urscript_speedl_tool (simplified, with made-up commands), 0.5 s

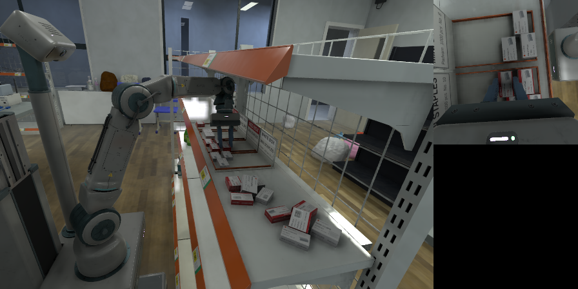R 52 303 748, 9 93 -37, -98 1 -21, 30. Base. Camera 1280, 2 38 93, 100 -5 0

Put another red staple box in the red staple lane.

speedl(in_tool([0.001, 0.024, 0.004, 0.00, 0.00, 0.00]), a=5)
rq_move(209)
set_base([0.000, 0.000, 0.000])
